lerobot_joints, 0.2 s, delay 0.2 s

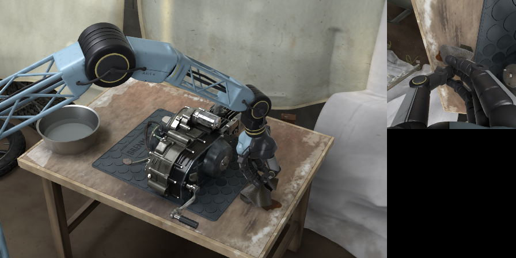R joints 88 61 6 65 -11 44 -116, 132 -902 656, -3 -18 -98, 79 60 -13, 0, tips 0 -9 174, 30 -5 175, 0 13 181, -30 -4 175. Torso joints 320. Camera -1078 -326 1810, 77 -23 -59, -27 -96 2
{"j1.pos": 87.7, "j2.pos": 61.1, "j3.pos": 5.9, "j4.pos": 65.1, "j5.pos": -11.0, "j6.pos": 44.2, "j7.pos": -115.8, "grip.pos": 0, "thumb_x.pos": 0.0, "thumb_y.pos": -9.5, "thumb_z.pos": 174.4, "index_x.pos": 30.3, "index_y.pos": -5.3, "index_z.pos": 174.6, "middle_x.pos": 0.0, "middle_y.pos": 13.1, "middle_z.pos": 180.9, "ring_x.pos": -30.3, "ring_y.pos": -3.5, "ring_z.pos": 174.7, "t1.pos": 320.0}

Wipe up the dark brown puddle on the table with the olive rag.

{"j1.pos": 89.3, "j2.pos": 67.8, "j3.pos": 6.1, "j4.pos": 59.2, "j5.pos": -11.3, "j6.pos": 43.0, "j7.pos": -117.6, "grip.pos": 0, "thumb_x.pos": 0.0, "thumb_y.pos": 9.8, "thumb_z.pos": 164.2, "index_x.pos": 30.3, "index_y.pos": -8.5, "index_z.pos": 172.9, "middle_x.pos": 0.0, "middle_y.pos": -7.8, "middle_z.pos": 171.9, "ring_x.pos": -30.3, "ring_y.pos": -7.8, "ring_z.pos": 172.6, "t1.pos": 320.1}
